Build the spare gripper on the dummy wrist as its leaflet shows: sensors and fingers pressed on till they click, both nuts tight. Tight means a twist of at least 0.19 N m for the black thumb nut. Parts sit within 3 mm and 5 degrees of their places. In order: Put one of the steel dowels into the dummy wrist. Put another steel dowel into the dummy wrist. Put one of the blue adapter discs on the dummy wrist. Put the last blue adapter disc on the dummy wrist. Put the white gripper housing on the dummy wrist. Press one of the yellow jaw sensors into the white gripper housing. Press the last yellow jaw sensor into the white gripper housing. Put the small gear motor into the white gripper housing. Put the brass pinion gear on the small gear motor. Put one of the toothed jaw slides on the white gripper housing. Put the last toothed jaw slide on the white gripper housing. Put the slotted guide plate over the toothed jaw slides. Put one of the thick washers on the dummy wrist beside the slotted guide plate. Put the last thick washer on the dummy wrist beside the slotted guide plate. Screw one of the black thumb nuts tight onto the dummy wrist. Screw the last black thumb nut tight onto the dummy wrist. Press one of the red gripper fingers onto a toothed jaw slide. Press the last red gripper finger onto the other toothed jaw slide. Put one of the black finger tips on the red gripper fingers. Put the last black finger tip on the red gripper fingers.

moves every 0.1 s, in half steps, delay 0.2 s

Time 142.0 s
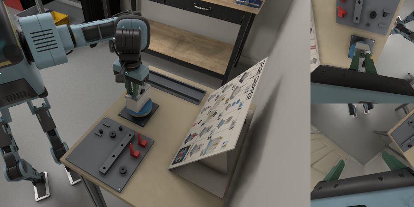C548 R376597320501600500589499546110e304570311 L483647392499600500414499551017e480617466

L500512500
hold
hold
hold
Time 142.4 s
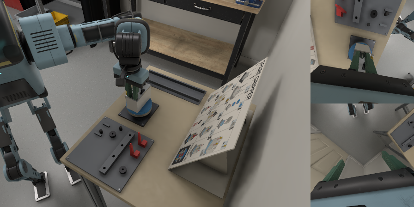C548 R376597320501600500589499546110e304570311 L483650392500600501414499551017e480617466

L500504500500500500510
L500504500500500500508
hold
hold
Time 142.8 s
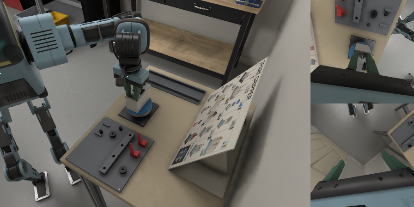C548 R376597320501600500589499546110e304570311 L483650392500600500414499551025e480617466

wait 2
L500486500500500500511
L497470499500496500500
L489466485497474499500
L477478469500450500500
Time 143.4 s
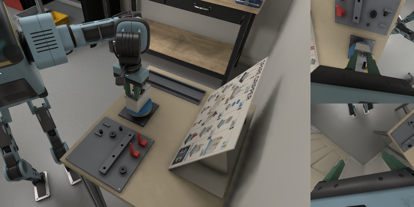C548 R376597320501600500589499546110e304570311 L483647392499600500413499550036e481616465

L469508457500432500500
L463536451500420500500
L460556450500414500500e512494460
L460562448500412500500
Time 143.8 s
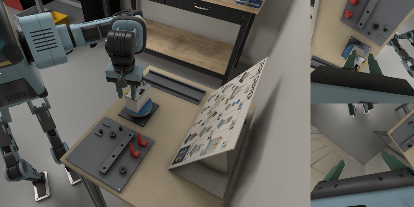C548 R376597320501600500589499546110e304570311 L477648384499600500400499505036e482612459

L462568447498412501500
L462566449497414499500
L467564458498426501500
L474558466498444501500
